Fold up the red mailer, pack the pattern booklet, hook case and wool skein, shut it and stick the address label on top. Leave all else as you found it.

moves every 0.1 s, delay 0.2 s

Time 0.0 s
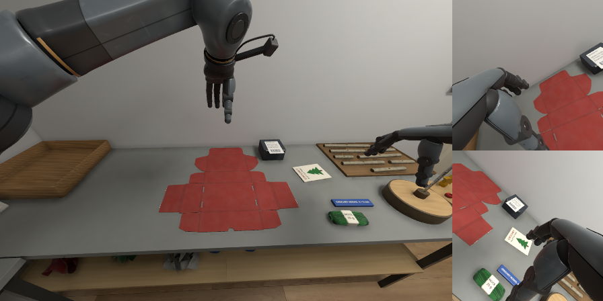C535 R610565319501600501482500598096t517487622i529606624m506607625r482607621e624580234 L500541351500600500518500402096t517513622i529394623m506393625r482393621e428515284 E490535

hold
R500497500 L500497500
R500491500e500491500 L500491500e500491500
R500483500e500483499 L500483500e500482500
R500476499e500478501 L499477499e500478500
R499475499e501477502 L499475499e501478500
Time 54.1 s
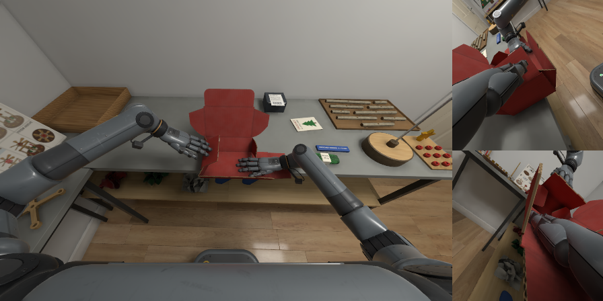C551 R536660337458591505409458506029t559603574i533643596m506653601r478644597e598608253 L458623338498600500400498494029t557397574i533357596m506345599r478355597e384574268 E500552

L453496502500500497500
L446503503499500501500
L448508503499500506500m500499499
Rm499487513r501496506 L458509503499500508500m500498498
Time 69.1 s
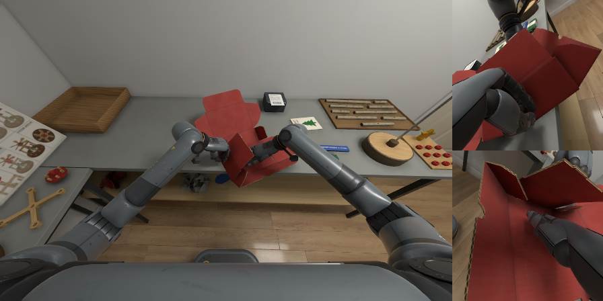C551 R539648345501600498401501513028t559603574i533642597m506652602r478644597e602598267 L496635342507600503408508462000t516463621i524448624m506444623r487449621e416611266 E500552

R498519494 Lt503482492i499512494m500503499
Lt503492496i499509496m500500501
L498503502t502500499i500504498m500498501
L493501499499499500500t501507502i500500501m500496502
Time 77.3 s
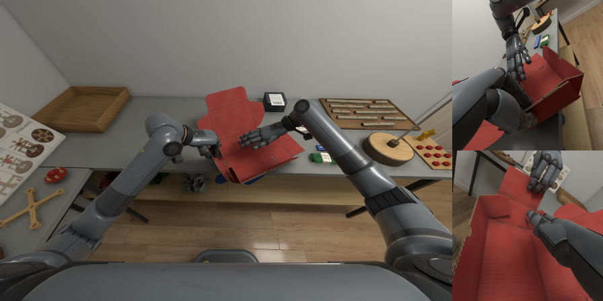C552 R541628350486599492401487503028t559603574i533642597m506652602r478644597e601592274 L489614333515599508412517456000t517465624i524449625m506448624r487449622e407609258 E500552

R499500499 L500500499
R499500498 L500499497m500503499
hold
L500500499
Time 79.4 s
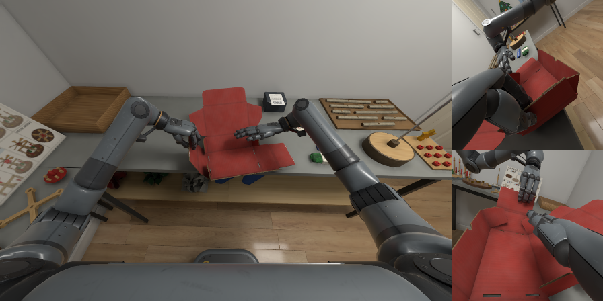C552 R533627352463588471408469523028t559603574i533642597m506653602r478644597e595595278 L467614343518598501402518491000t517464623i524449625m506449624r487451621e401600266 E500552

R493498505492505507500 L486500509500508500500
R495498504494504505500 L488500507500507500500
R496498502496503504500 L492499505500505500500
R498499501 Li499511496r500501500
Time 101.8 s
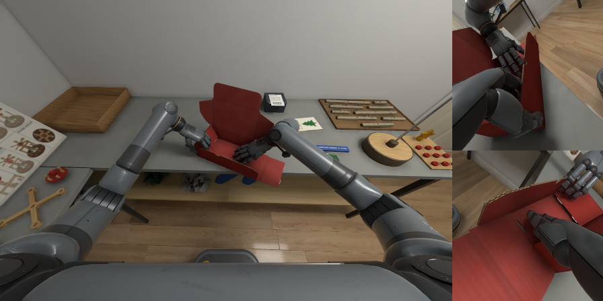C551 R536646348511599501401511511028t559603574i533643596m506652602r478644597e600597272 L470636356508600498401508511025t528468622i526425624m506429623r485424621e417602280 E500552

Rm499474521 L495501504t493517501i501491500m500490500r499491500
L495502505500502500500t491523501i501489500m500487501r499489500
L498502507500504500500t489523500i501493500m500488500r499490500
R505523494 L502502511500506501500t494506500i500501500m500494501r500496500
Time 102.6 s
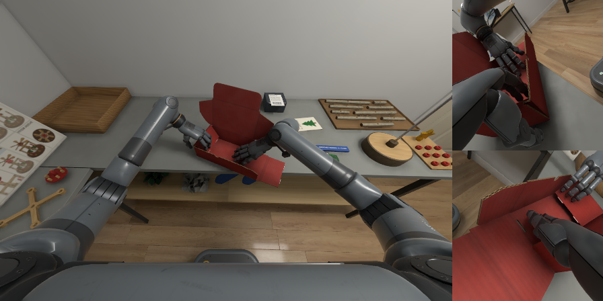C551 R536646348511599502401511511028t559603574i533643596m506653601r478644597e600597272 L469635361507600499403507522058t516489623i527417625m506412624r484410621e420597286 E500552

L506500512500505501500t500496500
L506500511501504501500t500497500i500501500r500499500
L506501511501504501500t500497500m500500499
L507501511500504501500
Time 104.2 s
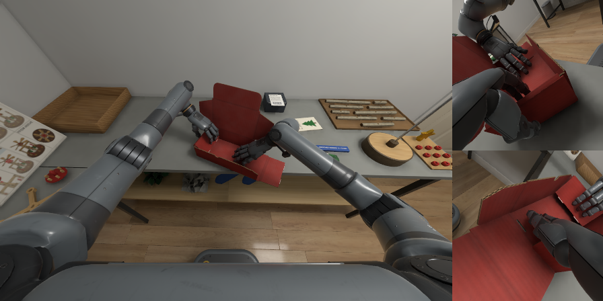C551 R536646348511599501401511511028t559603574i533643596m506653601r478644597e600597272 L476635373509600497410509542046t517477623i527416625m506413624r483408621e438579304 E500552

Rm499473521 Lt500499500i500505500m500502500
Lt500498500i500505500
Lm500502500
Li500505500
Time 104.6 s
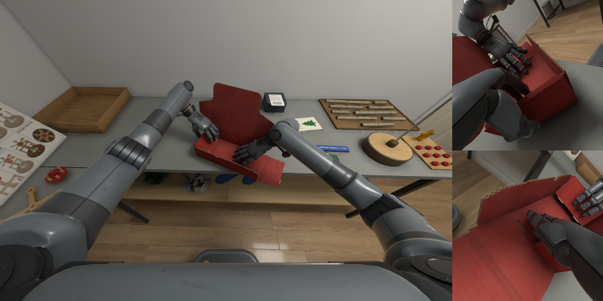C551 R536646348511599501401511511028t559603574i533643596m506653601r478644597e600597272 L476635373509600497410509542043t517476623i527418625m506414624r483408621e438579303 E500552

Rm499474521 Lt500499499m500502500
Rm499474521 Li500505499
Rm499474521 Lt500499500
Rm499474521
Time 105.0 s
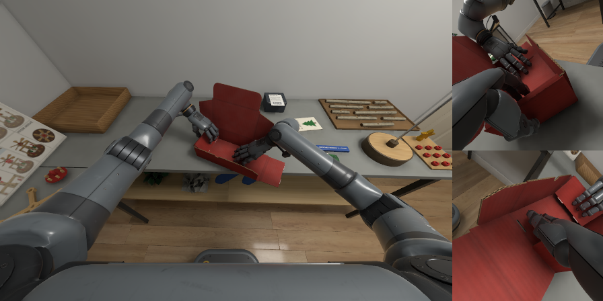C551 R536646348511599501401511511028t559603574i533643596m506653601r478644597e600597272 L476635373509600497410509542039t517474623i527420625m506416624r483408621e438579303 E500552

Rm499474521 Li500504500
Rm499474521 Lt500499500m500501500
Rm499474521 Lt500499500i500505500
Rm499474521 Lt500499500m500501500
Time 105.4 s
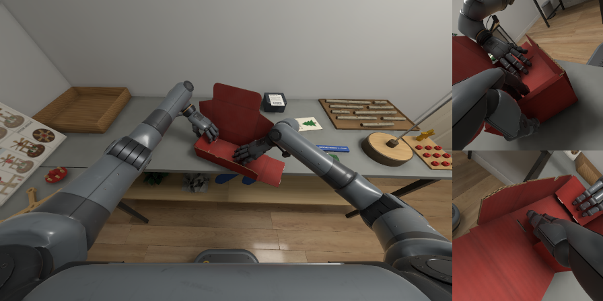C551 R536646348511599501401511511029t559603574i533643596m506653601r478644597e600597272 L476635373509600497410509542037t517473623i526421624m506417624r483408621e438579303 E500552

Rm499474521 Lt500499500m500501500
Rm499474521 Lt500499500
Rm499474521 Lt500499500m500501500
Rm499474521 Li500505500
Rm499474521 Lt500499500m500501500
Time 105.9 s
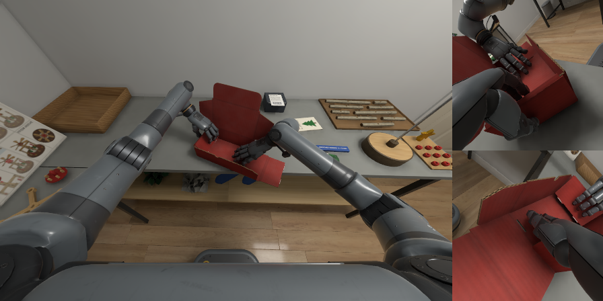C551 R536646348511599501401511511029t559603574i533643596m506653601r478644597e600597272 L476635373509600497410509542035t517472623i526422625m506419624r483408621e438579303 E500552

Rm499474521
Rm499474521 Lt500499500m500501500
Rm499474521 Li500505499m500501500
Rm499474521 Lt500499500m500501500
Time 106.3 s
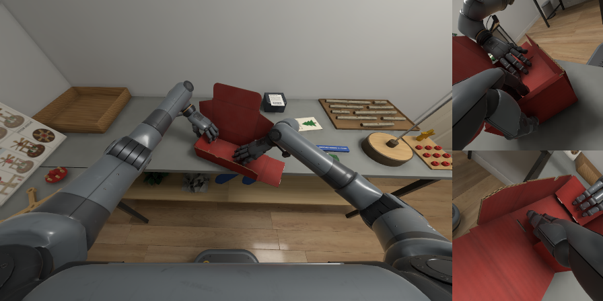C551 R536646348511599501401511511029t559603574i533643596m506653601r478644597e600597272 L476635373509600497410509542033t518471623i526423625m506420624r483408621e438580303 E500552

Rm499474521 Lm500501500
Rm499474521
Rm499474521 Lt500499500i500504500m500501500
Rm499474521
Rm499474521
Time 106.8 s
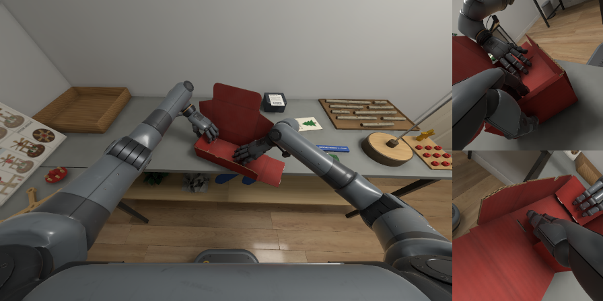C551 R536646348511599501401511511029t559603574i533643596m506653601r478644597e600597272 L476635373509600497410509542031t518470623i526424624m506421624r483408621e438580303 E500552

Rm499474521 Li500505500m500501500
Rm499474521
Rm499474521 Lt499499500
Rm499474521 Li500504499m500501500
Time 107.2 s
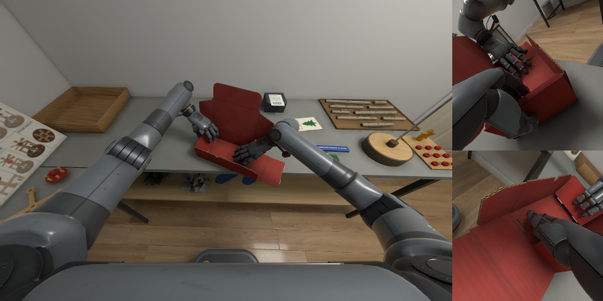C551 R536646348511599501401511511029t559603574i533643596m506653601r478644597e600597272 L476635373509600497410509542029t518469623i526425625m506422624r483408621e438579303 E500552

Rm499474521 Lt500499500i500504499
Rm499474521 Lt500499500i500505499
Rm499474521
Rm499474521 L499502501500499500500t500498499m500501500
Rm499474521 L498502498500497500500t500497499i500506499
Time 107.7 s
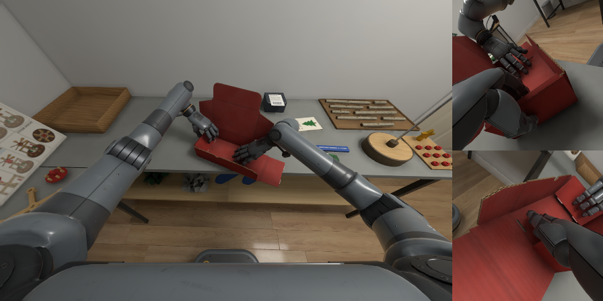C551 R536646348511599501401511511029t559603574i533643596m506653601r478644597e600597272 L476635373509600497410509542027t517468623i526426625m506423624r483408621e438580303 E500552

Rm499474521 L496502493499495500500t501496499m500502500
Rm499473521 L494503488499493500500t501495499i500506499
Rm499474521 L494503485500491500500t501494498r500501500
Rm499474521 L494503484499491500500t501493498i500505499m500502500
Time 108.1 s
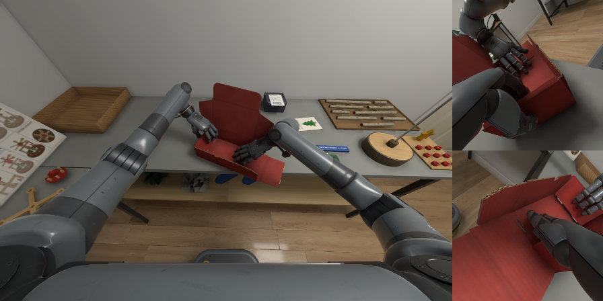C551 R536646348511599501401511511029t559603574i533643596m506653601r478644597e600597272 L475635371509600497408509538024t517467622i526429624m506424624r483408621e433584300 E500552

Rm499474521 L495502484499491500500t502492497i500505499
Rm499474521 L496502483499491500500t502491498i500506499m500502500r500501500
R505523494m499474521 L497503482499491500500t503490497m500502499
Rm499474521 L498503483499491499500t503489497i500506499m500502499r500501500
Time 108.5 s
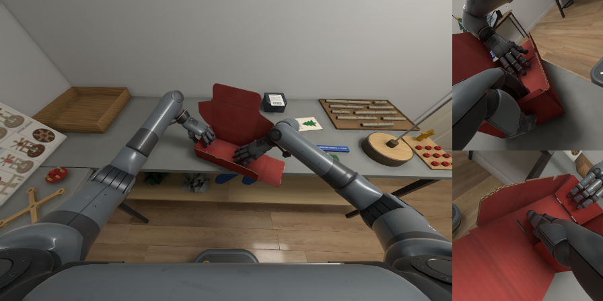C551 R536646348511599501401511510028t559603574i533643596m506653601r478644597e600597272 L472635364509600499403509524020t516465622i526431624m506426624r483408621e423595290 E500552

Rm499474521 L499503484499492499500t504488496i500506499m500503499r500502500
R505522497m499474521 L500503485499493500500t505486496i500506499
R505521497m499474520 L501503488499494500500t506485495i499506499m500503500r500502500
Rm499474520 L502503493t506484495i500506499r500502500
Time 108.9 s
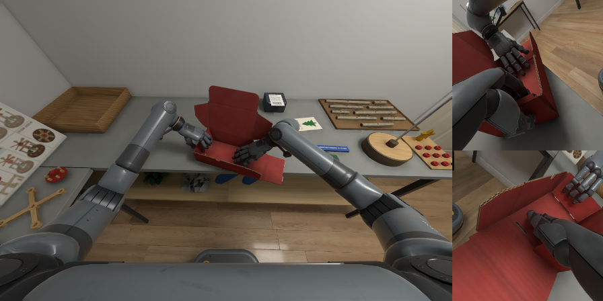C551 R536646347511599501401510507028t559603574i533643596m506653602r478644597e600597272 L470635356510600500401510510017t514464622i525434624m506428623r484410621e417602279 E500552

Rm499475520 L503503497t507483494i499507498m500503500r500502500
Rm499474520 Lt507482493i499508498m500503499r500503500
Rm499474520 Lt507481493m500504499r500503500
Rm499474520 Lt507480492i499508498r500503500
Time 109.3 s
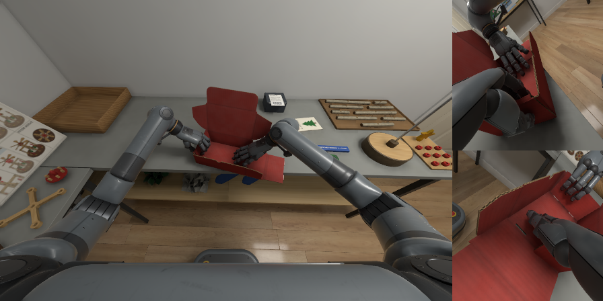C551 R536646347510599500401510505028t559603574i533643596m506652602r478644597e600597273 L469635353509600501401509505013t514463622i525436624m506430624r484412621e415605275 E500552

Rm499474520 L504503500499500500500t507479491i499508497r500503499
Rm499475520 Lt508478491i499509497m500503499r500504499
R506522498m499475520 Lt508477490i499510497m500504499r500504500
Rm499475520 Lt508476490r500504500
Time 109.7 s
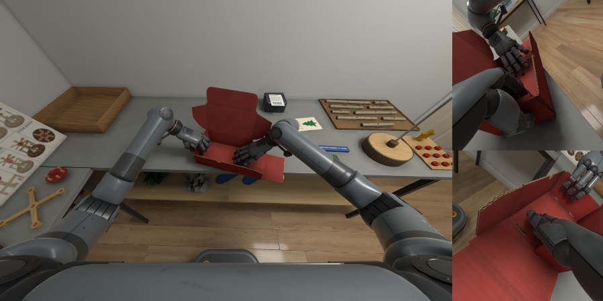C551 R536646347510599500401510505028t559603574i533643596m506652602r478644597e600597273 L469635353509600501400509504011t515462621i525437624m506432623r484416621e415605274 E500552

R505521498m499475520 Lt508480492i499508497r500504500
Rm499475520 L505503502499502499500t507485494i500505498m500502499
Rm499476520 L506503505499504500500t507489496i500503499m500501500r500502500
Rm499476520 L508503510499506500500t507491498i500501500m500499500r500502500
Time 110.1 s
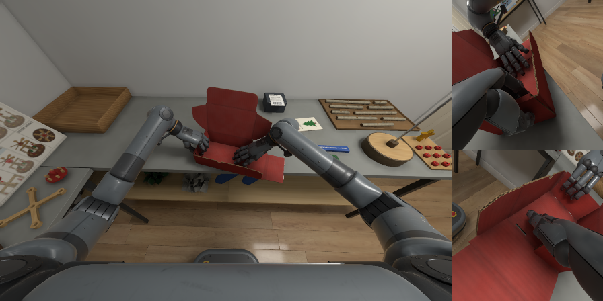C551 R536646347510599500401510505028t559603574i533643596m506652602r478644597e600597273 L469635353509600501400509504009t515461622i525438624m506432623r485421621e414605274 E500552

Rm499476520 L510503517499508500500t505493498i500501500
Rm499476520 L511504522499509500500t502493498i500499500m500499500
Rm499477520 L512504523499509500500t498493498r500501500
Rm499477520 L511503521499509501500
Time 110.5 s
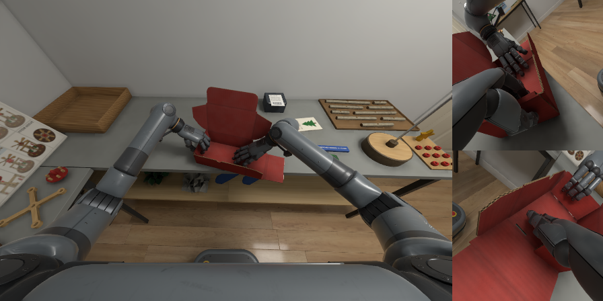C551 R536646347511599500401511506028t559603574i533643596m506652602r478644597e600597274 L470635356508600499401508512014t521465623i525437624m506431623r485423621e417602280 E500552

Rm499477519 L508503516500507501500t497492498m500499501
Rm499475520 L506502511500504500500r500501500
Rm499475520 L505502507t498492497i500501500
Rm499478519
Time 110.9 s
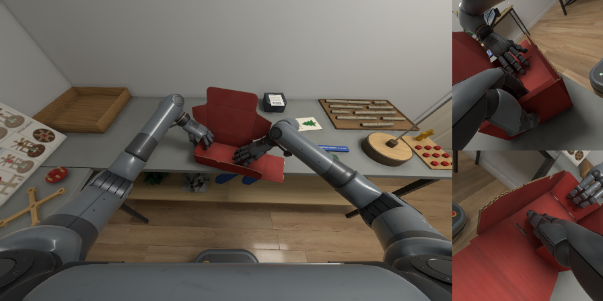C551 R536646347510599500401510505029t559603574i533643596m506653602r478644597e599597273 L473636362507600497403507523018t520467624i525434624m506431624r485424621e423596289 E500552

Rm499477519
Rm499477518 Lt498492498r500501500
Rm499478518
Rm499477518 Lt500482494i500505499m500502499r500502500
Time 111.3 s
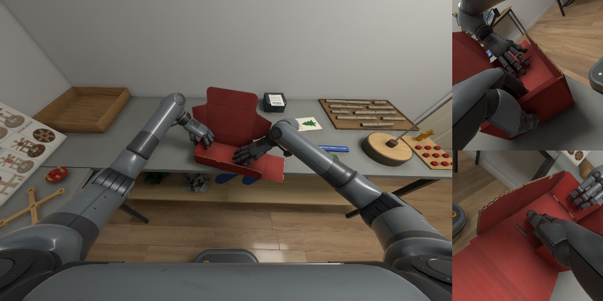C551 R536646347510599500401510506028t559603574i533643596m506653602r478644597e599597273 L473636363506600497403507524019t519467623i525434624m506430624r485425621e424595290 E500552

Rm499478519 L503502505t501472488i499511497m500505498r500503500
Rm499478519 L503501505t503467484i499514495m500507497r500504499
Rm499478519 L504500505500501499500m500505498r500504499
Rm499478519 Lt503472486i499510497m500504499r500504500
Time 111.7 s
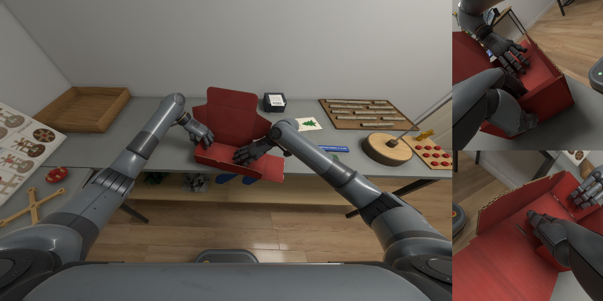C551 R536646347511599500401511505028t559603574i533643596m506652602r478644597e599597273 L473636363506600497403507524013t518464623i525436624m506432623r485427621e424595290 E500552

Rm499478518
Rm499478518 Lt503474487m500501500r500503500
Rm499479518 Lr500503500
Rm499479518 Lr500503500
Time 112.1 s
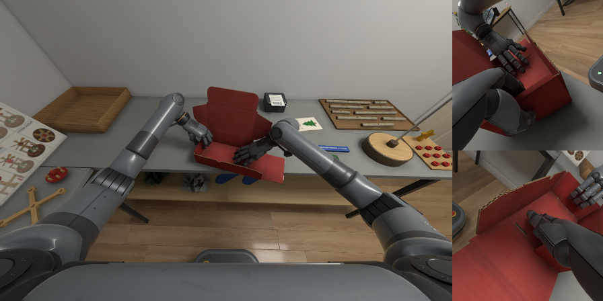C551 R536646347510599500401510506028t559603574i533643596m506652602r478644597e600597273 L472636363506600497403507524004t517460621i525440623m506437622r486432620e424595290 E500552

Rm499479518 Lr500503500
Rm499479518 Lr500503499
Rm499479518 Li500508497r500503499
Rm499479518
Rm499480518
Rm499480518 Lr500501500
R505518497495502488500m499480518 Lt503474487
R504513496495503490500m499480518
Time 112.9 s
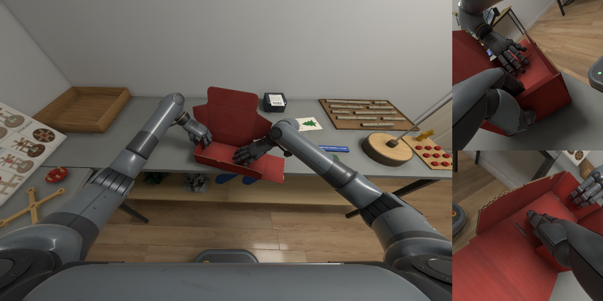C551 R536646347511599500401511506028t559603574i533643596m506653602r478644597e600597273 L472636363506600497403507524004t517460622i525440623m506437622r486437620e424595290 E500552

R502504495495505492500m499480517 Lr500502500
R501493494496506495500m499481516
R501483493497506498500m499483513 L505499500t503474487i499511496m500504499r500503499
R502476494498504502500m499489508 Lt503476488i499513496m500506498r500505499
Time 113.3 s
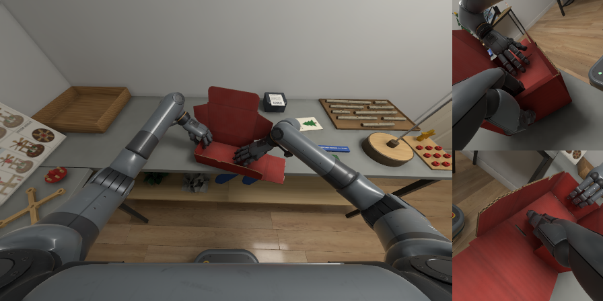C551 R536645345510599498401510509027t559603574i533643596m506649606r478644597e601597271 L473636363507600497403507525004t517459621i525439623m506437622r486436620e424595289 E500552

R501474495500502506500m499507495 L500500497500499500500
R503479496500499508500m500517486 L499500492500496500500i499514496
R502484496501497509500m500516486 L499500487500495500500
R499490494502497508500m500510490 L500500485500494500500
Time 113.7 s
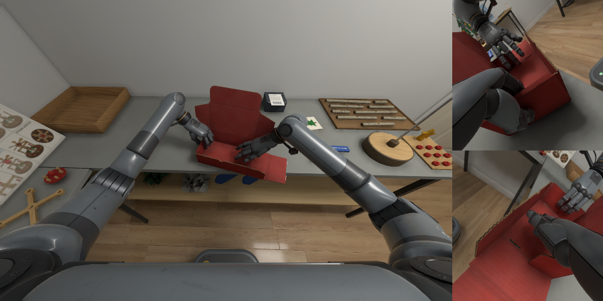C552 R536636342504600497401504514020t559603574i533643596m506635617r478644597e604595267 L473636362507600497403508525004t517457621i525438624m506436622r486435621e423595288 E500552

R495496491503498506500 L501501484500493500500
R491501490505498505500 L501501483500493500500
R489504489506499504500m500501499 L501500483500494500500
R488505487506499504500 L502500482500494501500
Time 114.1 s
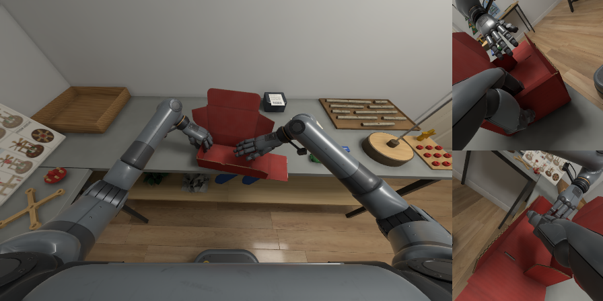C552 R535631339492600500401492510028t559603574i533643596m506652602r478644597e606596263 L473636356507600498401508515003t517458621i525438624m506437622r486436621e419601281 E500552

R488505487506499504500 L503500482499493501500
R488505489506499504500 L502501482499493500500
R489504491505499504500 L501501485500495500500
R491503493503499503500 L501501489500496500500
